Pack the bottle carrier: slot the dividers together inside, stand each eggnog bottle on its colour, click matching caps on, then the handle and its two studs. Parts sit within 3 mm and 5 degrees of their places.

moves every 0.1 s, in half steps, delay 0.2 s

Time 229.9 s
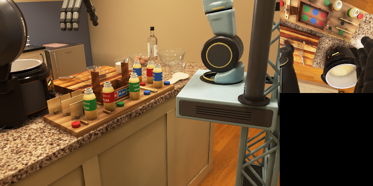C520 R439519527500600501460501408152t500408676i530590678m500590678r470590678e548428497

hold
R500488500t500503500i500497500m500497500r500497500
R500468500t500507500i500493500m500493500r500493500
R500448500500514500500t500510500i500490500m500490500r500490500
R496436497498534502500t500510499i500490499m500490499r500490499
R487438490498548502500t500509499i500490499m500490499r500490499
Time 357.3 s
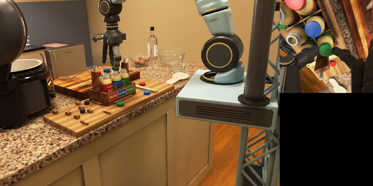C520 R466573557499600502464498593029t500471676i530608670m500523678r470595676e540431505

Rt500499500m500501500
Rt500497500m500503500
Rt500495500i500505496m500507500r500510495
Rt500495500i500511492r500519489
Rt500498500i500512491m500504500r500520488
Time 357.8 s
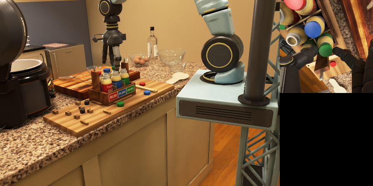C520 R466574557499600502464498593033t500469676i530608670m500525678r470595676e539431506

Rt500501500i500510492r500518488
Ri500506494r500511492
Ri500505496r500508494
Ri500505496
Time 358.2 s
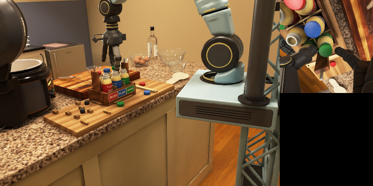C520 R466574557499600502464498593043t500465676i530619662m500531678r470616664e539431506

Rr500503497
R500496500
R500476500500498500500
R502450500500494500500i500501499
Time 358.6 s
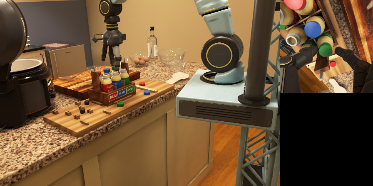C520 R466574557499600502464498593041t500466676i530623659m500531678r470624658e539431506

R509422506500480500500
R522412516500466500500
R547434536500456500500
R568470554500454498500
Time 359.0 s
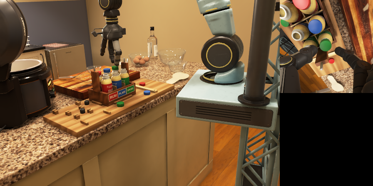C520 R466565557499600502458498591041t500466676i530624657m500531678r470624657e545429503

R579514561500454498500
R579542561500456498500
R576562557500456500500
R569570552500454500500
